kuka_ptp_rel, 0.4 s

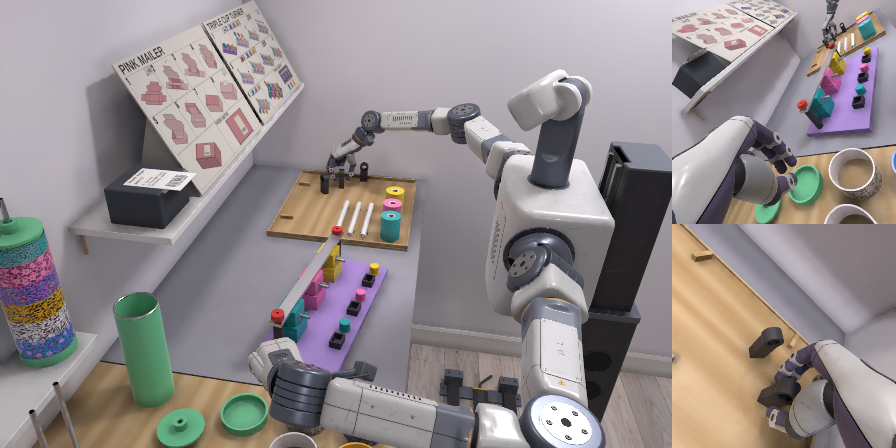R joints 98 72 -116 52 128 -47 -42, 580 -649 48, 0 0 -100, 99 14 0, 30, tips 16 24 124, 23 69 126, 7 70 125, -10 40 66, -21 39 60. L joints 37 87 -31 90 138 -68 -66, 490 424 172, 17 -29 -94, -47 81 -34, 5, tips 15 -37 124, 24 -57 125, 6 -56 126, -10 -40 66, -22 -39 60. Torso joints 578. Base. Camera 290 1060 861, 15 -85 -50, -98 -18 1

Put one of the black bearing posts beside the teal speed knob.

R: PTP_REL {A1 -0.04, A2 -0.02, A3 0.03, A4 -0.05, A5 0.03, A6 -0.01, A7 -0.04}
R: GRIP(13.6)
R: SET_thumb({thumb_x -0.5, thumb_y 9.2, thumb_z 0.0})
R: SET_index({index_x 0.0, index_y -10.3, index_z 0.1})
R: SET_middle({middle_x 0.0, middle_y -9.6, middle_z 0.0})
